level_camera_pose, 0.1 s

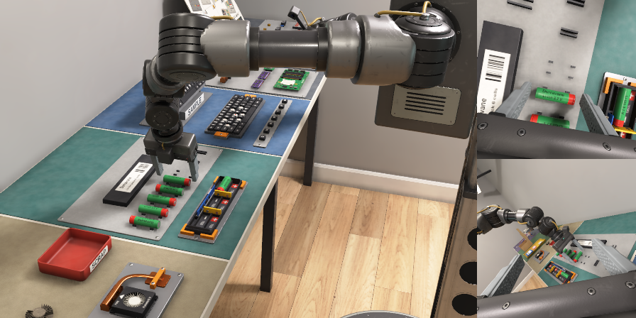R 83 489 1451, -78 7 -62, -55 39 74, 110. L -134 715 1250, 9 94 32, 96 0 -29, 79. Camera 745, 1 48 88, 100 -2 0
R521622613422507438445539574110 L466679562509594532596500471079

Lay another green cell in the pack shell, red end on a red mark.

L467679563509594532596500471039
